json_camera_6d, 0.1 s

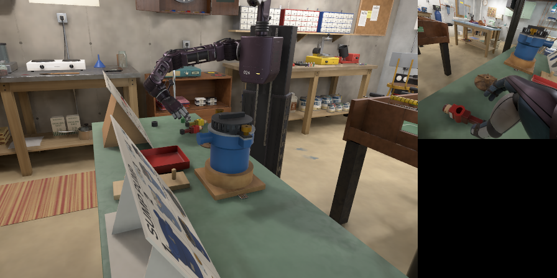R -112 -96 1212, 38 70 60, 59 31 -74, 52, tips 13 7 105, 20 72 105, 5 71 105, -8 34 55, -18 33 50. Base. Camera 1245, 3 -93 -37
{"arm": {"position": [-0.112, -0.096, 1.212], "rotation": [0.708, -0.640, 0.298, 0.595, 0.313, -0.740], "gripper": 0.052, "thumb": [0.013, 0.007, 0.105], "index": [0.020, 0.072, 0.105], "middle": [0.005, 0.071, 0.105], "ring": [-0.008, 0.034, 0.055], "little": [-0.018, 0.033, 0.050]}, "base": [0.000, 0.000, 0.000]}

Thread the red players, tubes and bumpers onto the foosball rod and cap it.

{"arm": {"position": [-0.111, -0.093, 1.214], "rotation": [0.708, -0.640, 0.298, 0.595, 0.313, -0.740], "gripper": 0.052, "thumb": [0.013, 0.007, 0.105], "index": [0.020, 0.071, 0.105], "middle": [0.005, 0.072, 0.105], "ring": [-0.008, 0.034, 0.056], "little": [-0.018, 0.033, 0.050]}, "base": [0.000, 0.000, 0.000]}
